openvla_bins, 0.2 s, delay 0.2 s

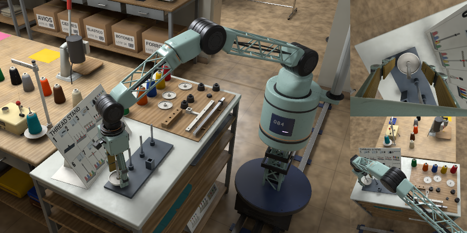R -242 246 1534, 0 81 58, -54 -49 69, 100. Camera 1155, 0 -81 -58

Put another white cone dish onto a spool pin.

128 114 118 128 128 128 145
